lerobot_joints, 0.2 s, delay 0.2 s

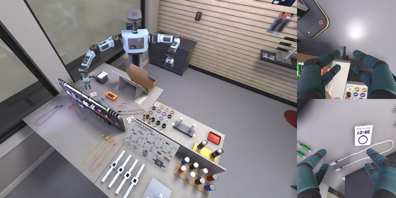R joints 73 68 -76 53 79 -81 -24, 489 -613 895, 2 -14 -99, 98 18 0, 84, tips 19 -50 131, 19 50 132, -19 50 132, -19 -49 132. L joints 105 71 -100 106 96 -93 -90, 451 338 1001, 0 0 -100, 57 82 0, 26, tips 18 21 130, 19 -21 131, -19 -21 131, -19 21 131. Torso joints 692. Base. Camera 1589 -146 1930, -60 14 -79, 18 98 3
{"right_j1.pos": 72.6, "right_j2.pos": 67.6, "right_j3.pos": -76.2, "right_j4.pos": 53.5, "right_j5.pos": 78.8, "right_j6.pos": -80.8, "right_j7.pos": -24.2, "right_grip.pos": 75, "right_thumb_x.pos": 18.7, "right_thumb_y.pos": -49.8, "right_thumb_z.pos": 131.3, "right_index_x.pos": 18.6, "right_index_y.pos": 50.0, "right_index_z.pos": 131.6, "right_middle_x.pos": -18.6, "right_middle_y.pos": 49.9, "right_middle_z.pos": 131.6, "right_ring_x.pos": -18.6, "right_ring_y.pos": -49.3, "right_ring_z.pos": 131.5, "left_j1.pos": 105.1, "left_j2.pos": 71.3, "left_j3.pos": -100.1, "left_j4.pos": 105.9, "left_j5.pos": 95.9, "left_j6.pos": -92.6, "left_j7.pos": -90.3, "left_grip.pos": 23, "left_thumb_x.pos": 18.5, "left_thumb_y.pos": 21.2, "left_thumb_z.pos": 130.4, "left_index_x.pos": 18.6, "left_index_y.pos": -21.1, "left_index_z.pos": 130.9, "left_middle_x.pos": -18.6, "left_middle_y.pos": -20.8, "left_middle_z.pos": 130.7, "left_ring_x.pos": -18.6, "left_ring_y.pos": 20.8, "left_ring_z.pos": 130.9, "t1.pos": 691.8, "forward.pos": 0.0, "left.pos": 0.0, "turn_left.pos": 0.0}

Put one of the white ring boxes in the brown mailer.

{"right_j1.pos": 72.6, "right_j2.pos": 67.4, "right_j3.pos": -76.3, "right_j4.pos": 53.2, "right_j5.pos": 78.8, "right_j6.pos": -80.7, "right_j7.pos": -24.4, "right_grip.pos": 75, "right_thumb_x.pos": 18.7, "right_thumb_y.pos": -49.6, "right_thumb_z.pos": 131.4, "right_index_x.pos": 18.6, "right_index_y.pos": 49.9, "right_index_z.pos": 131.6, "right_middle_x.pos": -18.6, "right_middle_y.pos": 49.8, "right_middle_z.pos": 131.6, "right_ring_x.pos": -18.6, "right_ring_y.pos": -49.6, "right_ring_z.pos": 131.5, "left_j1.pos": 105.1, "left_j2.pos": 71.2, "left_j3.pos": -100.1, "left_j4.pos": 105.8, "left_j5.pos": 95.9, "left_j6.pos": -92.6, "left_j7.pos": -90.2, "left_grip.pos": 23, "left_thumb_x.pos": 18.5, "left_thumb_y.pos": 21.0, "left_thumb_z.pos": 130.4, "left_index_x.pos": 18.6, "left_index_y.pos": -21.6, "left_index_z.pos": 130.6, "left_middle_x.pos": -18.6, "left_middle_y.pos": -20.9, "left_middle_z.pos": 130.7, "left_ring_x.pos": -18.6, "left_ring_y.pos": 21.7, "left_ring_z.pos": 131.0, "t1.pos": 691.8, "forward.pos": -0.7, "left.pos": -2.8, "turn_left.pos": 4.9}
